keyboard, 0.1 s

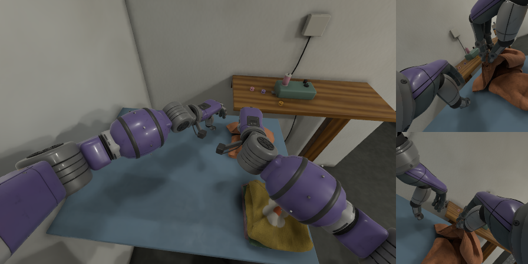R 153 428 423, 10 82 56, 15 -57 81, 0, tips 15 38 125, 21 51 126, 3 50 127, -13 47 122. L 77 472 481, 34 90 27, -58 43 -69, 43, tips 15 -18 124, 21 -76 126, 4 -76 125, -13 -76 122. Base. Head 8 48. Camera 544, 0 74 67, 100 0 0

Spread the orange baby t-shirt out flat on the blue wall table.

L> d8 f5 w1 i1 e2
